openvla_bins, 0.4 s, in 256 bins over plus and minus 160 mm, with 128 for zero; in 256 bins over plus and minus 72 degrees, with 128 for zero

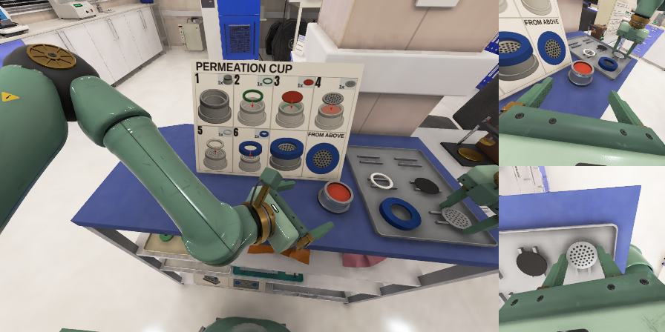R 494 119 413, 0 68 73, 6 73 -68, 55. L 121 82 373, 81 -8 58, 48 64 -59, 104. Base. Camera 1307, 0 -67 -74

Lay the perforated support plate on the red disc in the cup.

120 117 119 128 128 128 113 128 128 128 128 128 128 241 128 128 128
